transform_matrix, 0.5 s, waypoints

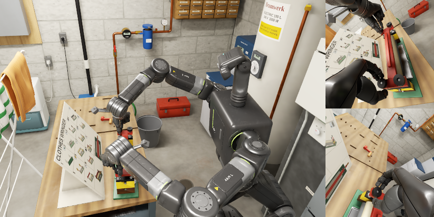R 541 -146 156, 0 0 -100, -3 -100 0, 29, tips 14 25 124, 24 69 125, 6 68 125, -10 42 58, -21 41 52. L 534 125 154, 0 1 -100, -39 92 1, 30, tips 16 -24 125, 24 -69 126, 7 -69 126, -10 -42 58, -22 -41 52. Base. Camera 444 807 881, -10 -84 -54, -99 10 3
right matrix: 0.999 -0.034 -0.003 0.541 -0.034 -0.999 -0.002 -0.146 -0.003 0.002 -1.000 0.156; gripper: 0.029; thumb: 0.014 0.025 0.124; index: 0.024 0.069 0.125; middle: 0.006 0.068 0.125; ring: -0.010 0.042 0.058; little: -0.021 0.041 0.052
left matrix: -0.923 -0.386 -0.005 0.534 -0.386 0.923 0.013 0.125 -0.001 0.014 -1.000 0.154; gripper: 0.030; thumb: 0.016 -0.024 0.125; index: 0.024 -0.069 0.126; middle: 0.007 -0.069 0.126; ring: -0.010 -0.042 0.058; little: -0.022 -0.041 0.052
base: 0.000 0.000 0.000

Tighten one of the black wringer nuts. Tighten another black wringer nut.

right matrix: 0.658 0.753 0.000 0.543 0.753 -0.658 -0.001 -0.146 -0.001 0.001 -1.000 0.156; gripper: 0.031; thumb: 0.015 0.024 0.124; index: 0.024 0.070 0.125; middle: 0.007 0.070 0.125; ring: -0.010 0.041 0.065; little: -0.021 0.039 0.059
left matrix: -0.284 -0.959 -0.009 0.534 -0.959 0.284 -0.003 0.124 0.005 0.007 -1.000 0.155; thumb: 0.015 -0.024 0.125; index: 0.024 -0.070 0.125; ring: -0.010 -0.041 0.064; little: -0.022 -0.040 0.058
